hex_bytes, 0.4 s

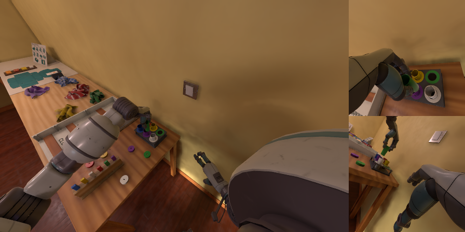R 151 670 261, -21 82 54, -30 -58 76, 119, tips 21 -14 152, 30 130 154, 6 130 154. L -183 563 507, 0 100 0, -12 0 -99, 27, tips 22 -33 153, 34 -80 154, 9 -80 155. Camera 742, 0 70 71, 100 0 0

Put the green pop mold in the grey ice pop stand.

800800800800800800000800800800800800800800800800AF26BD9928077FA850E688008008007FE80C7F8800800800
